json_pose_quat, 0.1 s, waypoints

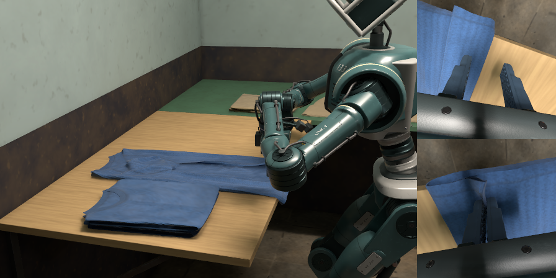R 303 -96 824, 1 -1 -100, -2 100 -1, 5. L 308 155 898, 0 -9 -100, -3 100 -9, 40. Base. Camera 118 1576 1489, 24 -91 -33, -97 -25 -3
{"right": {"position": [0.303, -0.096, 0.824], "rotation": [0.006, -0.011, 1.000, -0.006], "gripper": 0.005}, "left": {"position": [0.308, 0.155, 0.898], "rotation": [0.001, -0.014, 0.999, -0.047], "gripper": 0.040}, "base": [0.000, 0.000, 0.000]}

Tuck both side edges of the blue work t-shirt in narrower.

{"right": {"position": [0.303, -0.090, 0.831], "rotation": [0.005, -0.015, 1.000, -0.008], "gripper": 0.000}, "left": {"rotation": [0.000, -0.012, 0.999, -0.047]}}
